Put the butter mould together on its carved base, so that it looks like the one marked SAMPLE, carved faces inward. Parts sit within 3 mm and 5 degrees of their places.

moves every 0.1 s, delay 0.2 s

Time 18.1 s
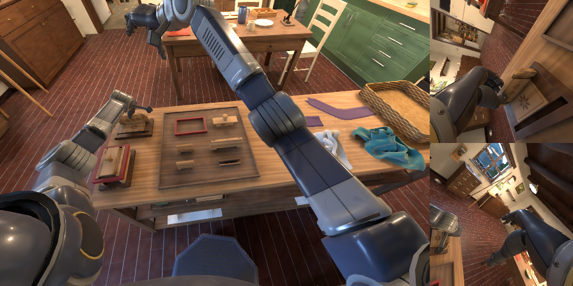C553 R446553388467584544418451531096t515488623i521606624m504606625r487607622l472604602e532559310 L389647405457590499507502400007t516461623i522439624m503440622r488430622l473427609e407588302

L503500501496500501500
L503500501497500501500
L502500500498500501500
L501500498
hold
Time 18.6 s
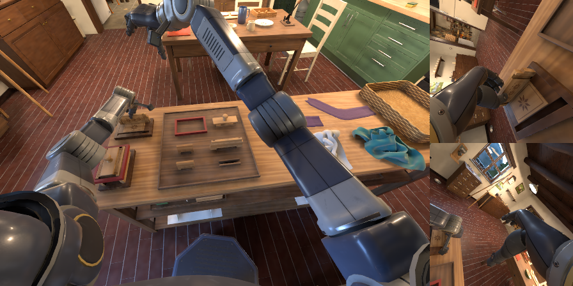C553 R446553388467584544418451531096t515488623i521606624m504606625r487607622l472604602e532559310 L389648406456589492507494400007t516461623i522439624m503440622r488430622l473427609e412585307

L501499498
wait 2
Lt501491497i500504499m500503499
Lt501500500i500501500m500501500
Lt500502500i500499500m500499500r500498500l500498500
Lt500502500i500497500m500497500r500497500l500497500
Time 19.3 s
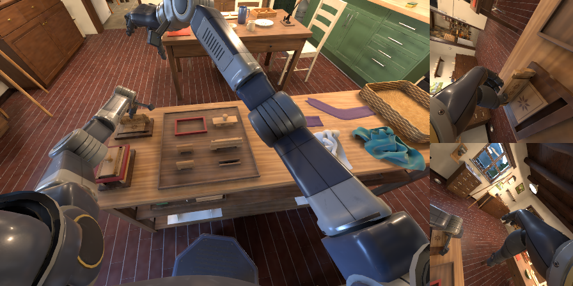C553 R446553388467584544418451531096t515488623i521606624m504606625r487607622l472604602e532559310 L389648407456589492507494400008t517462624i522438624m503440623r488430622l473427609e412585307

Lt500503500i500496500m500496500r500495500l500495500
Lt499510500i500492501m500492501r500494500l500494500
Lt499510500m500494502r500498500l500498500
Lt499509500i500497501r500502500l500502500
Lm501498501r500505500l500505500
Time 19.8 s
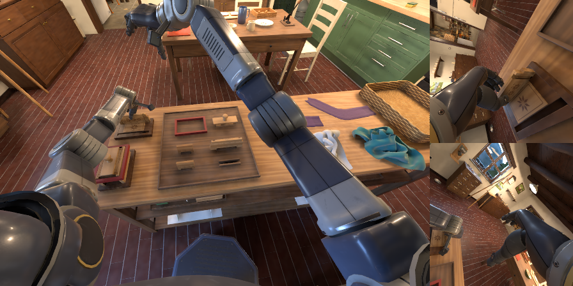C553 R446553388467584544418451531096t515488623i521606624m504606625r487607622l472604602e532559310 L389648406456589492507494400025t516471624i522431625m503432624r488423622l473421609e412585307

L501494498m501499501r500505500l500506500
L502486498i499500500l500504500
L507477496500500498500
L514472493501500496500e487493496
L526475489501499494500
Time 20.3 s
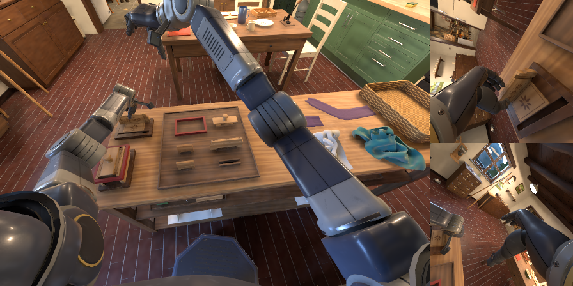C553 R446553388467584544418451531096t515488623i521606624m504606625r487607622l472604602e532559309 L390643406457590492507494400030t515476624i521430625m504430625r488429622l472428609e410585306

L538485484501499490500
L546493482501499488500
L549497482501499487500
L550499482502499487500e499512492
L549499481502498487500
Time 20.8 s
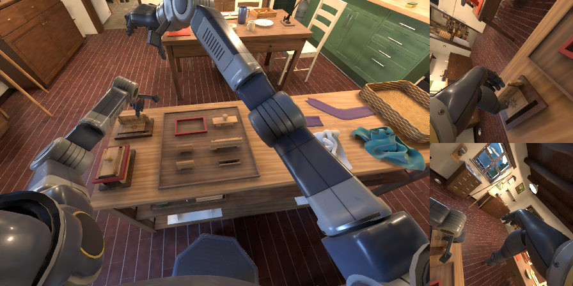C553 R446553388467584544418451531096t515488623i521606624m504606625r487607622l472604602e532559310 L411636399474596494507496400030t515476624i521430625m504430625r488429622l472428609e405588300

L549498481501499487500
L549498481501499487500
L550499481501499487500e507514495
L550499482501499487500e507513495
L549499482502499487500e509515496
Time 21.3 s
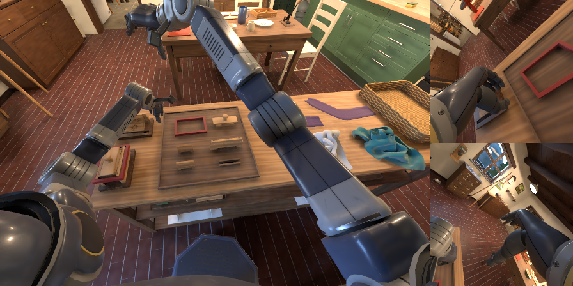C553 R446553388467584544418451531096t515488623i521606624m504606625r487607622l472604602e532559310 L439636389498600497509498400030t515476624i521430625m504430625r488429622l472428609e406596295

L549498481502499487500e511516495
L549498481501499487500e512515495
L548499482501499488500e514515496
L549499482502499488500e515516495
L549499482502499487500e515515495
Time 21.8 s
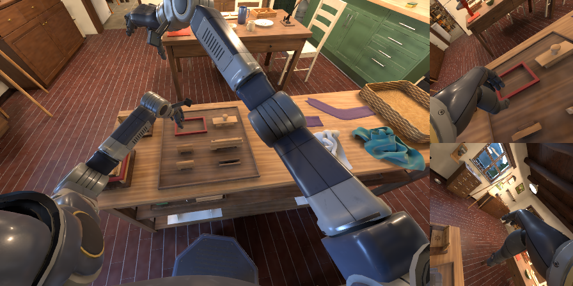C553 R446553388467584544418451531096t515488623i521606624m504606625r487607622l472604602e532559310 L466635380521598501510498401030t515476624i521430625m504430625r488429622l472428609e412605292

L549499481502499487500e516515495
L549500481502499487500e517515494
L548500482502499488500e518514495
L546499483502499488500e518513495
L541499484501499489500e517511495
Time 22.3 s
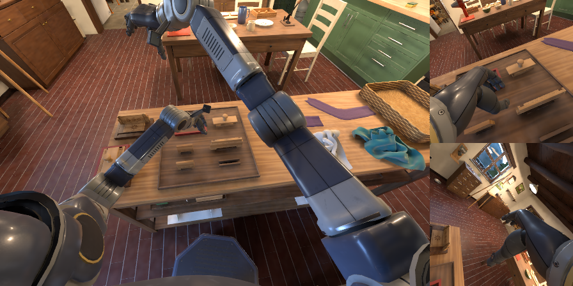C553 R446553388467584544418451531096t515488623i521606624m504606625r487607622l472604602e532559310 L493635371544590505512500401030t515476624i521430625m504430625r488429622l472428609e420613289

L533500487501499492500e514508496
L523501490501500494500e510506497
L516502493501500496500e506504497
L509503496
L504504498500500499500
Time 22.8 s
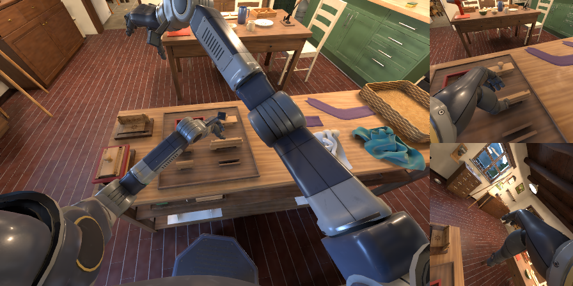C553 R446553388467584544418451531096t515488623i521606624m504606625r487607622l472604602e532559310 L510635365556582507514499401030t515476624i521430625m504430625r488429622l472428609e427618286

L502504499
L501503499
hold
L500500499
hold
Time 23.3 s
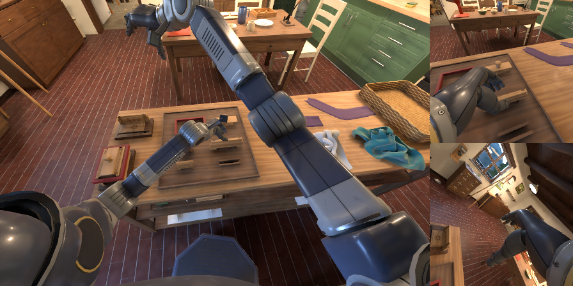C553 R446553388467584544418451531096t515488623i521606624m504606625r487607622l472604602e532559310 L511637365557582507514499401030t515476624i521430625m504430625r488429622l472428609e428619285

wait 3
L501500499
hold
L500500499
hold
hold
L501500499
L502505499
L504512499501500500500
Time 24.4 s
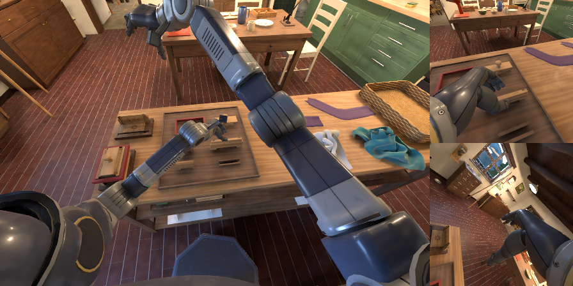C553 R446553388467584544418451531096t515488623i521606624m504606625r487607622l472604602e532559310 L511638365557582507514499401030t515476624i521430625m504430625r488429622l472428609e427619285

L505516499
L505518499
L504516500
L503513500
L503510499
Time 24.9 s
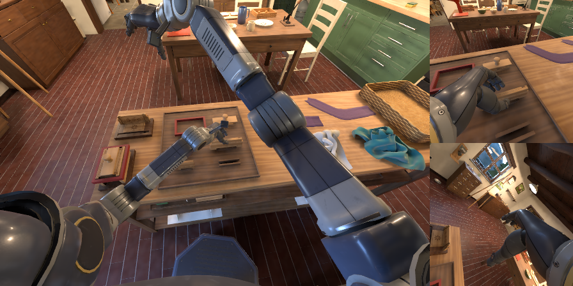C553 R446553388467584544418451531096t515488623i521606624m504606625r487607622l472604602e532559310 L513646365557582508513500401030t515476624i521430625m504430625r488429622l472428609e430621282

L503507499
L502504499
L501502499
L501501499
hold
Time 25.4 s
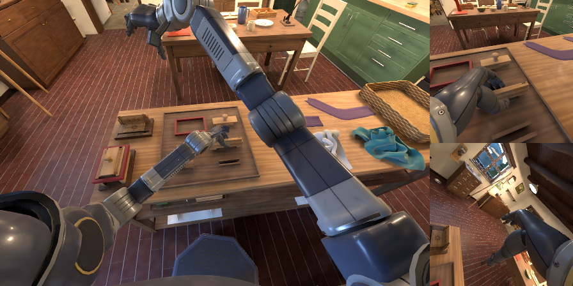C553 R446553388467584544418451531096t515488623i521606624m504606625r487607622l472604602e532559310 L513650365557582508514500401030t515476624i521430625m504430625r488429622l472428609e431622281

hold
hold
Lt500493501i501504501m499504501
Lt501487499i501509498m500509497
Lt501486498i501509498
Lt502484496i500509497m500509496
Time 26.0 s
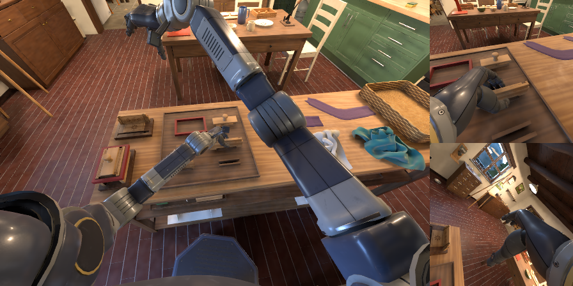C553 R446553388467584544418451531096t515488623i521606624m504606625r487607622l472604602e532559310 L514650365557582508514500401021t515470624i521434625m504434625r488429622l472428609e431622281

Lt502486496i500509497m500508496
Lt502485496m500508496
Lt502483494i499508497m501508496
Lt501482494i499508497
Lt501482493
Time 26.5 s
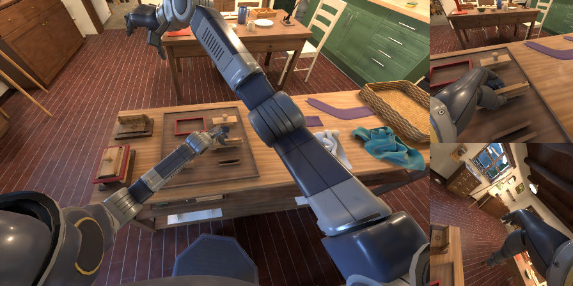C553 R446553388467584544418451531096t515488623i521606624m504606625r487607622l472604602e532559310 L514650365557582508514500401007t516462624i522440624m504440622r488429622l472428609e431622281

hold
hold
L500494499e498497506
L500488499e497495507
L500484499e498495508
L501484499
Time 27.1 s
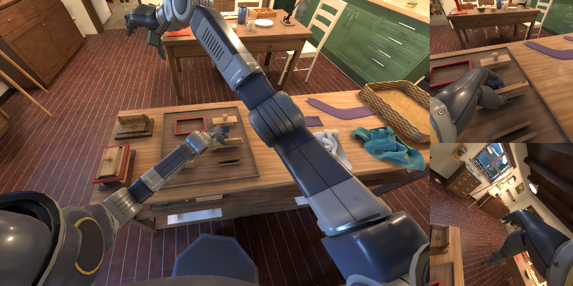C553 R446553388467584544418451531096t515488623i521606624m504606625r487607622l472604602e532559310 L513648365557581508514500401007t516461624i522439624m504439622r488429622l472428609e430621282

L501487499
L501490499
L501493499
L501495499
hold
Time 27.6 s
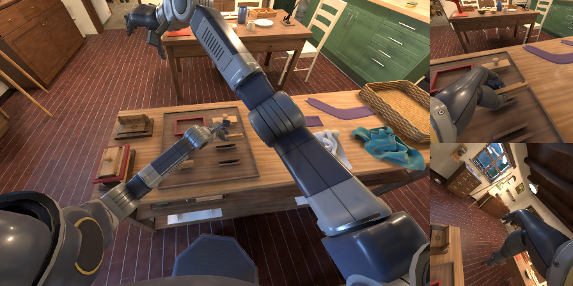C553 R446553388467584544418451531096t515488623i521606624m504606625r487607622l472604602e532559310 L513642365557582508514500401007t516461624i522439624m504440622r488429622l472428609e429620285

hold
hold
L499491499
L497482499
L489476501
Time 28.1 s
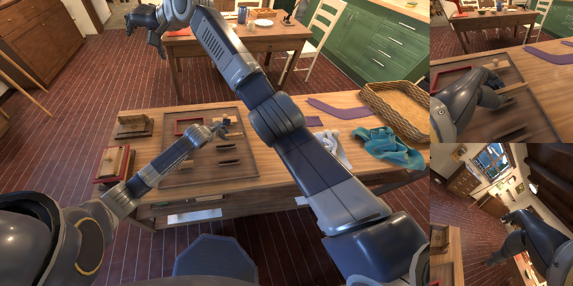C553 R446553388467584544418451531096t515488623i521606624m504606625r487607622l472604602e532559310 L513640365557582508514500401007t516461624i522439624m504440622r488429622l472428609e429619285

L479476503
L465484506499500500500e481494498
L454493508e476495492
L449498509499501500500
L448499509
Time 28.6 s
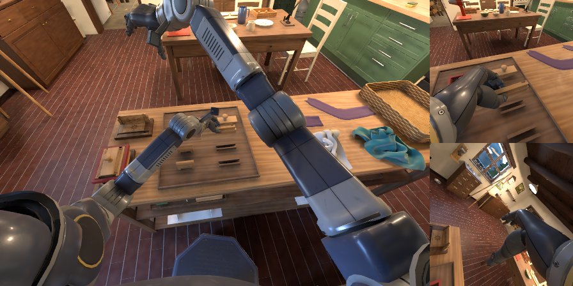C553 R446553388467584544418451531096t515488623i521606624m504606625r487607622l472604602e532559310 L498631368557582507514499401007t516461624i522439624m504440622r488429622l472428609e421617284

L448499509499501500500
L448499509498501501500
L448499509e480490495
L448499509499500500500e481489495
L448498510499500500500e483489497
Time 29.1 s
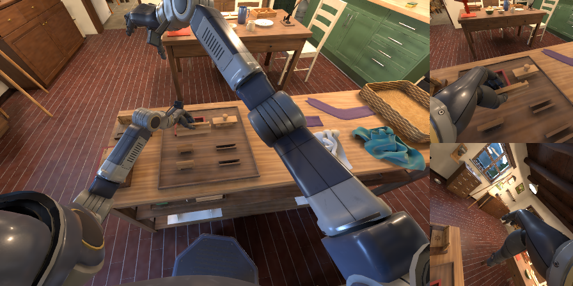C553 R446553388467584544418451531096t515488623i521606624m504606625r487607622l472604602e532559310 L469631374557582504512497401007t516461624i522439624m504440622r488429622l472428609e411614278

L448498509499501500500e485489500
L448499509499501500500e486488501
L448499509499500500500e487487504
L448499509499500500500e488485506
L448499509e489484509
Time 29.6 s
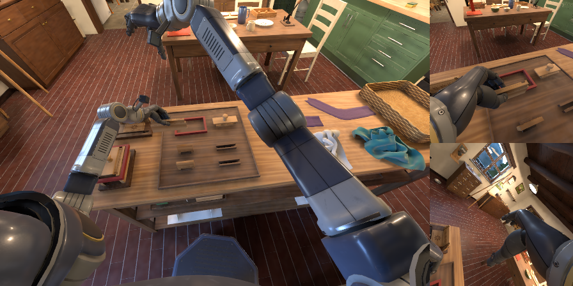C553 R446553388467584544418451531096t515488623i521606624m504606625r487607622l472604602e532559310 L440631379558582502511495401007t516461624i522439624m504440622r488429622l472428609e403608277

L448498509499500501500
L449498509499501501500
L449498509499501500500
L449500509499500500500
L454507508
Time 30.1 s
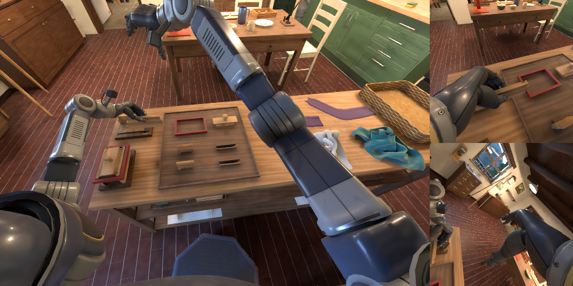C553 R446553388467584544418451531096t515488623i521606624m504606625r487607622l472604602e533559310 L411631385558582499510492401007t516461624i522439624m504440622r488429622l472428609e398599283

L460514507499500501500
L472520504
L484523502
L493522500
L498515499
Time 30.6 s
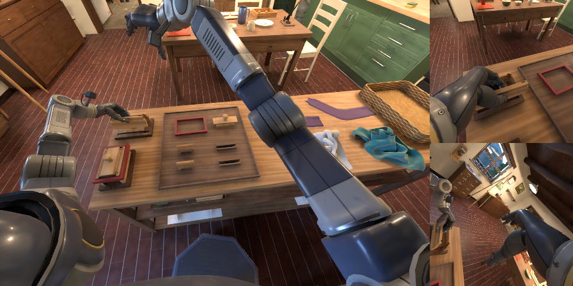C553 R446553388467584544418451531096t515488623i521606624m504606625r487607622l472604602e533559310 L392640388558582498509491401007t516461624i522439624m504440622r488429622l472428609e400588295

L500510498
L501506497
L502502498
L502501498
hold
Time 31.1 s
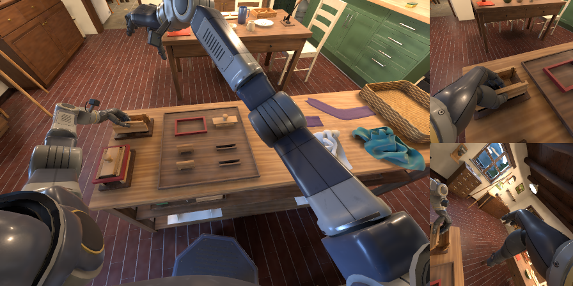C553 R446553388467584544418451531096t515488623i521606624m504606625r487607622l472604602e533559310 L391646388557582498510491401007t516461624i522439624m504440622r488429622l472428609e402587299

L502498497500500500500
hold
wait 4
L502498498
hold
hold
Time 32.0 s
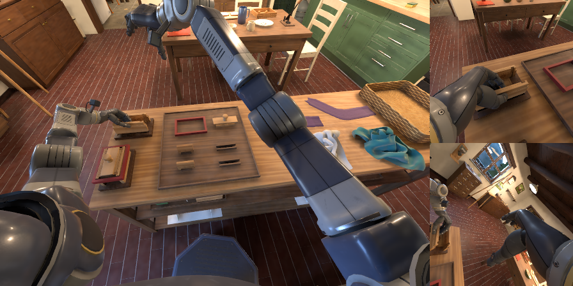C553 R446553388467584544418451531096t515488623i521606624m504606625r487607622l472604602e533559310 L391646388557582498510491401007t516461624i522439624m504440622r488429622l472428609e402586299

hold
L502496496501501500500
L502495495
L502496495
L502496496
L502497497500500499500
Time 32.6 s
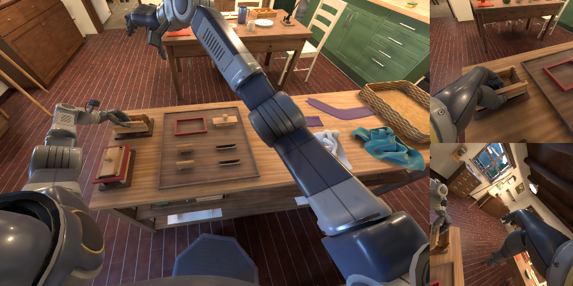C553 R446553388467584544418451531096t515488623i521606624m504606625r487607622l472604602e533559310 L391645388557582498509492401007t516461624i522439624m504440622r488429622l472428609e402588297

hold
hold
hold
hold
hold
L502497497
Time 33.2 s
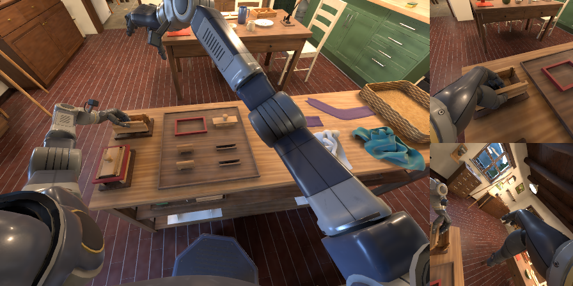C553 R446553388467584544418451531096t515488623i521606624m504606625r487607622l472604602e533559310 L391645388558581498509491401007t516461624i522439624m504440622r488429622l472428609e402587298

L502497496
hold
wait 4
L502498498
hold
hold
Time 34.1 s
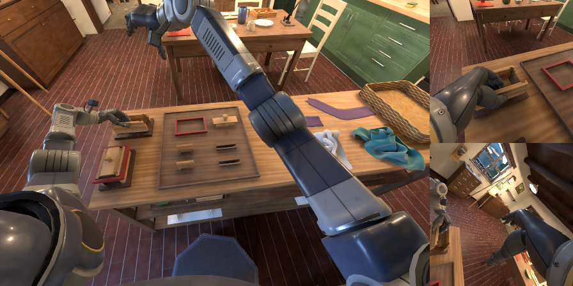C553 R446553388467584544418451531096t515488623i521606624m504606625r487607622l472604602e533559310 L392645387558581498509491401007t516461624i522439624m504440622r488429622l472428609e401588296

L502499498
L501500499500501501500
L501501499
L502501499
L502502498
L502501498
hold
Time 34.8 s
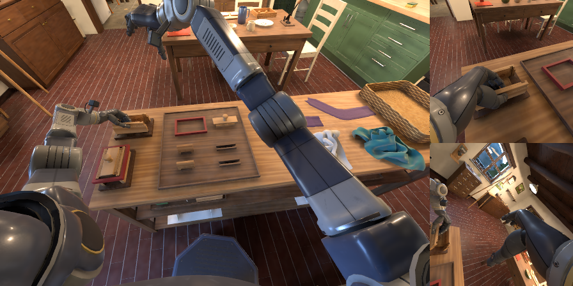C553 R446553388467584544418451531096t515488623i521606624m504606625r487607622l472604602e533559310 L392646388558582497508491401007t516461624i522439624m504440622r488429622l472428609e402586299

L502500498
hold
L503500498
L503499498501500501500
L503499497
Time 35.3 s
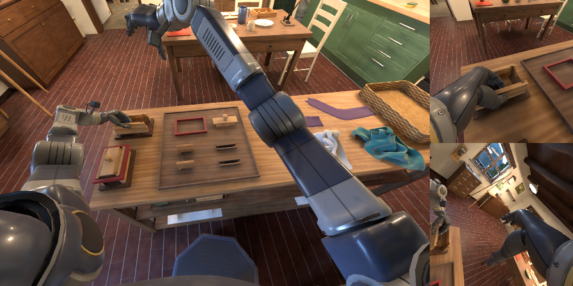C553 R446553388467584544418451531096t515488623i521606624m504606625r487607622l472604602e533559310 L391648388558582498508491401007t516461624i522439624m504440622r488429622l472428609e403585300

L502500496501499500500
L502500496502499499500
L501501496503500499500
L500501496503500499500
L501501496503500499500
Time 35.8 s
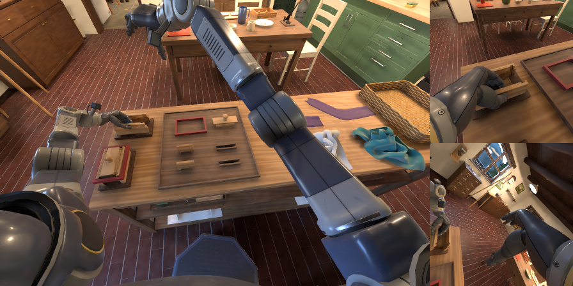C553 R446553388467584544418451531096t515488623i521606624m504606625r487607622l472604602e533559310 L392648388558582500508494401007t516461624i522439624m504440622r488429622l472428609e402589297

L501501497502500499500
L501500497
hold
hold
hold
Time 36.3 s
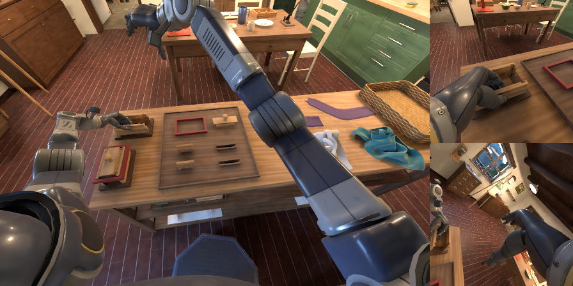C553 R446553388467584544418451531096t515488623i521606624m504606625r487607622l472604602e533559310 L391650387559581502508497400007t516461624i522439624m504440622r488429622l472428609e403589297

hold
L502499498t500491497i500504499m500504499
Lt499500500i500501500m500501500
Lt500502500i500499500m500499500r500498500l500498500
Lt500502500i500497500m500497500r500497500l500497500
Lt500503500i500496500m500496500r500495500l500495500
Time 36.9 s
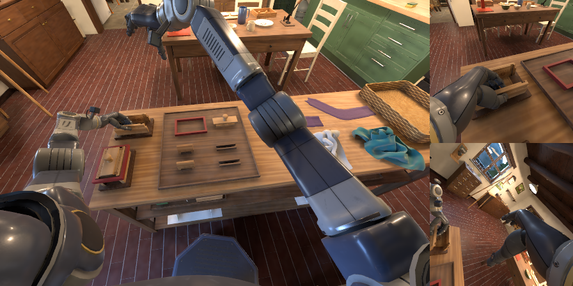C553 R446553388467584544418451531096t515488623i521606624m504606625r487607622l472604602e533559310 L391650387559581502508497400009t516463624i522439624m504439623r488429622l472428609e403588298

L502497497t499510500i500493501m500493501r500495500l500495500
L502490497t499511500i499494501m500494502r500498500l500498500
L502484497i499497501r500502500l500502500
L501478497r500505500l500505500
L502474498i500500501m500499501r500505500l500505500e491498492
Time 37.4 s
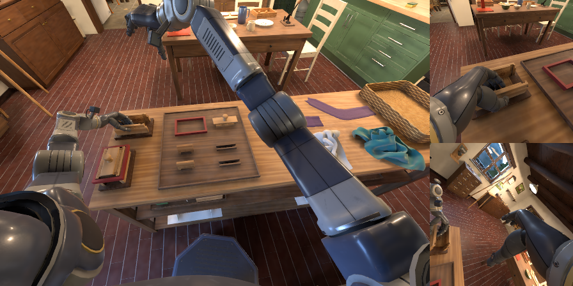C553 R446553388467584544418451531096t515488623i521606624m504606625r487607622l472604602e533559310 L391648387559581502508497400027t516473624i522431625m504432624r488424622l472422609e401591295

L502477498t500501500i500499500e492496494
L501483498e495496498
L501491498
hold
hold
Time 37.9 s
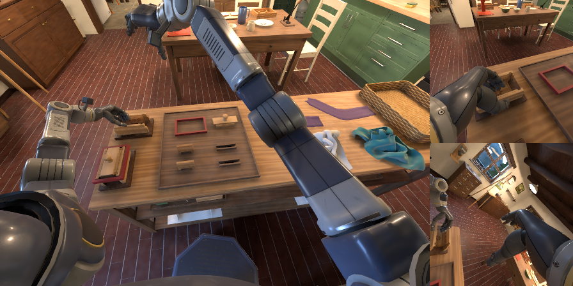C553 R446553388467584544418451531096t515488623i521606624m504606625r487607622l472604602e533559310 L391637387559581502508497400030t515476624i521430625m504430625r488429622l472428609e398590291

hold
hold
L502498499
hold
L501498499
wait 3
Lt500504501i500495501m500498500r500501500
Lt499515503i501483503m500489502r501513493l501505499
Lt500527501i501475502m501476502r501527476l504521489
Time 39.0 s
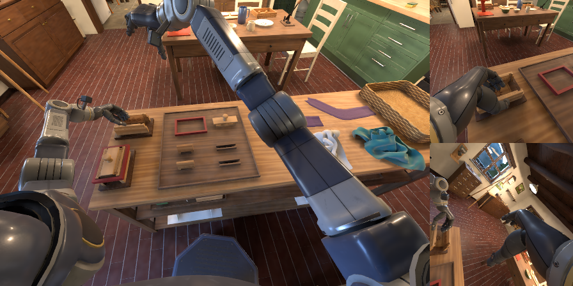C553 R446553388467584544418451531096t515488623i521606624m504606625r487607622l472604602e533559310 L391637387559581502508497400031t515476624i521430625m504430625r488429622l472428609e398590291

Lt500530498i502471498m502469500r502529456l507534468
Lt500522496m502475498r500517458l506527458
Lr501504474l502509466
Lt500504499r501498488l500499484
Ll501499495
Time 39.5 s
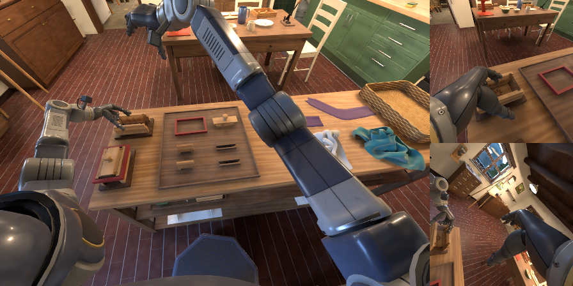C553 R446553388467584544418451531096t515488623i521606624m504606625r487607622l472604602e533559310 L391637387559581502508497400096t515510624i523397625m506396626r489462574l479463572e398590291

Lr500499497l500500498
Lr500500498l500500498
L502494499t500489501i500508500m500508500l500500497
L502487498i500511500m500512500
L505480495t500488501i500511500m500512500
